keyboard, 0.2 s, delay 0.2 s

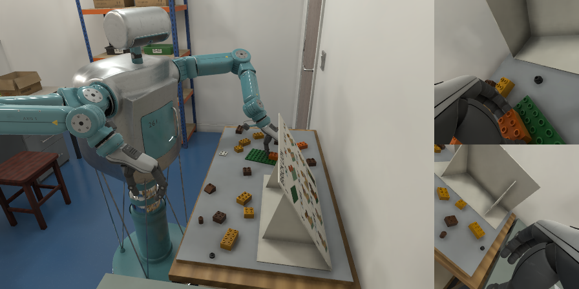R -191 434 579, 0 100 0, 98 0 -19, 43, tips 15 18 125, 21 76 125, 4 76 125. L 226 618 1061, 2 100 -1, -90 2 44, 42, tips 15 -17 124, 21 -74 124, 4 -74 125. Base. Camera 659, -2 47 88, 100 4 0

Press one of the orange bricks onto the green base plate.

L> x15
